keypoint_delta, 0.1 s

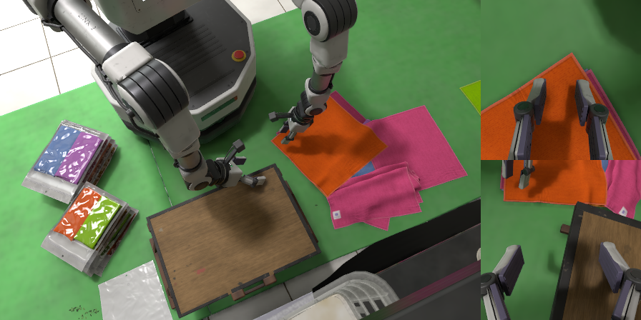R -6 958 382, 65 69 31, 60 -22 -77, 82. L 110 1093 567, -32 95 -3, -8 0 100, 33. Camera 1166, -4 92 40, 100 4 0

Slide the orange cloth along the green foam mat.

R500474500505497491487509517 L498501504497501488504501499
